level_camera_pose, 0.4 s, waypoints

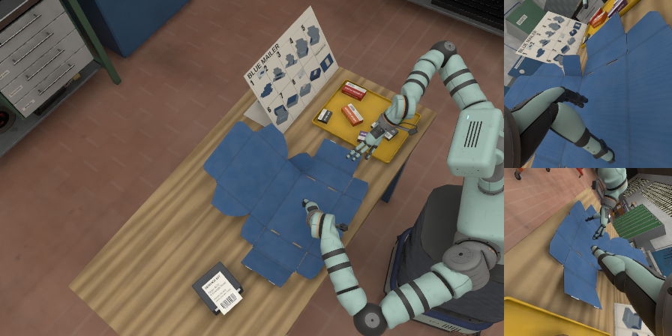R 279 1318 793, -11 98 16, -82 0 -57, 25, tips 47 87 62, 23 120 82, 4 129 86. L 63 1386 561, -12 99 1, 20 3 -98, 81, tips 12 11 103, 18 -89 104, 3 -90 105. Base. Camera 1423, -9 87 48, 99 10 0
R570830448489598516418500443025t500500500i500500500m500500500 L516846390488599501520503402081t500500500i500500500m500500500 B500500500

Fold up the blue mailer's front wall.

R579836410508600505410509457026 L505847393484599502493501400081t500499500m500501500
